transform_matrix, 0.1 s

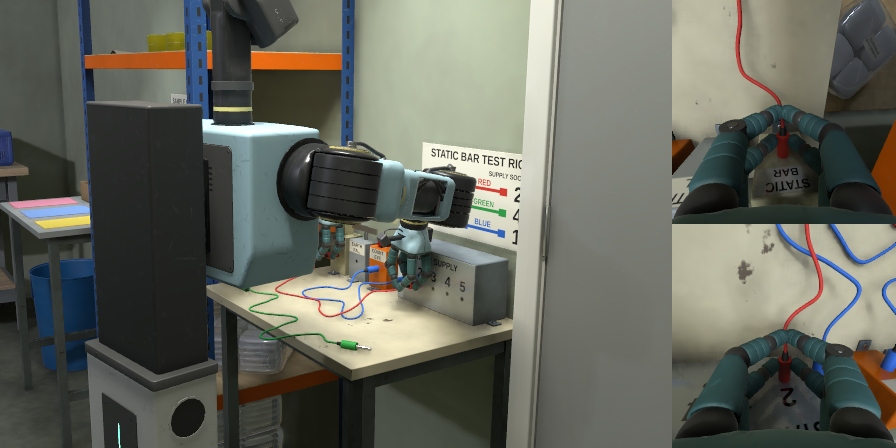R 548 67 877, 2 15 -99, 12 98 16, 0, tips 19 -2 130, 19 8 130, -19 13 131, -19 -11 130. L 601 391 878, -1 13 -99, 17 98 12, 0, tips 19 3 130, 19 -7 131, -19 -13 131, -19 11 130. Base. Camera -644 -986 1326, 67 72 -20, 73 -68 1
right matrix: -0.993 0.119 0.024 0.548 0.121 0.981 0.154 0.067 -0.006 0.155 -0.988 0.877; gripper: 0.000; thumb: 0.019 -0.002 0.130; index: 0.019 0.008 0.130; middle: -0.019 0.013 0.131; ring: -0.019 -0.011 0.130
left matrix: -0.986 0.166 -0.010 0.601 0.164 0.978 0.126 0.391 0.031 0.123 -0.992 0.878; gripper: 0.000; thumb: 0.019 0.003 0.130; index: 0.019 -0.007 0.131; middle: -0.019 -0.013 0.131; ring: -0.019 0.011 0.130
base: 0.000 0.000 0.000

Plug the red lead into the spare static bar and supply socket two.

right matrix: -0.992 0.120 0.022 0.547 0.123 0.981 0.154 0.067 -0.004 0.155 -0.988 0.878; gripper: 0.018; thumb: 0.019 -0.020 0.131; index: 0.019 0.020 0.131; middle: -0.019 0.020 0.131; ring: -0.019 -0.020 0.130
left matrix: -0.986 0.167 -0.011 0.601 0.164 0.978 0.126 0.390 0.032 0.123 -0.992 0.879; gripper: 0.018; thumb: 0.019 0.021 0.131; index: 0.019 -0.020 0.131; middle: -0.019 -0.020 0.131; ring: -0.019 0.020 0.131
